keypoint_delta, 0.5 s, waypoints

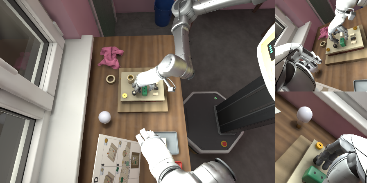R 16 762 316, 0 100 1, -100 0 -1, 39, tips 14 23 134, 26 78 135, 7 78 135, -11 43 71. L 46 585 21, 0 100 0, 50 0 -87, 104, tips 9 10 133, 25 -112 135, 6 -113 135, -11 -113 131. Base. Camera 871, -3 93 37, 100 3 0

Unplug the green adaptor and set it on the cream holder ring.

R501515500494500501503500501t500501500i500498500m500499500r500500500 L500500500 B500500500
